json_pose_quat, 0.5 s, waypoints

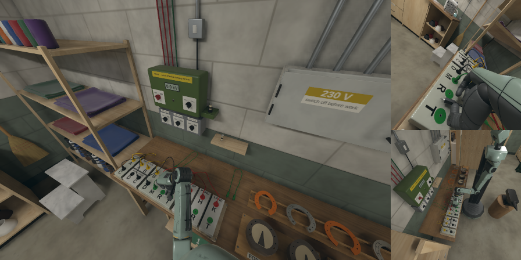R 408 -348 69, 0 -3 -100, 100 -3 0, 10, tips 22 35 129, 23 77 131, 8 52 89, -13 49 80. Base. Head -62 38. Camera 71 -77 839, 37 -70 -62, -88 -47 0
{"arm": {"position": [0.408, -0.348, 0.069], "rotation": [0.009, 0.717, 0.697, -0.010], "gripper": 0.010, "thumb": [0.022, 0.035, 0.129], "index": [0.023, 0.077, 0.131], "middle": [0.008, 0.052, 0.089], "ring": [-0.013, 0.049, 0.080]}, "base": [0.000, 0.000, 0.000], "head": [-1.083, 0.664]}

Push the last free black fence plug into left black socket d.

{"arm": {"position": [0.408, -0.347, 0.051], "rotation": [0.009, 0.718, 0.696, -0.009], "middle": [0.008, 0.053, 0.090], "ring": [-0.013, 0.049, 0.079]}}
